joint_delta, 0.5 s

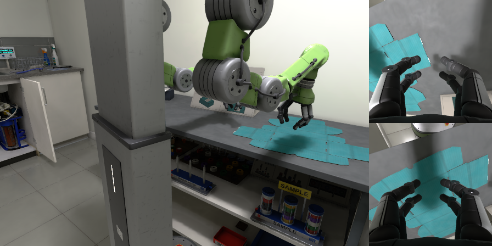R joints -1 -15 75 53 131 146 37, 498 -152 113, 0 16 -99, 0 99 16, 39, tips 18 -27 147, 18 28 147, -18 28 147, -18 -28 147. L joints -1 -12 68 59 127 151 32, 498 148 113, 0 -16 -99, 0 99 -16, 40, tips 18 28 146, 18 -28 147, -18 -28 147, -18 28 147. Torso joints 711. Base. Camera -358 -582 421, 57 75 -34, 80 -61 0

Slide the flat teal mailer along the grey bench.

R499607414441522434481501t500499501i500500500m500500500r500500500 L500503498498501499501486t500491500i500510500m500510500r500490500
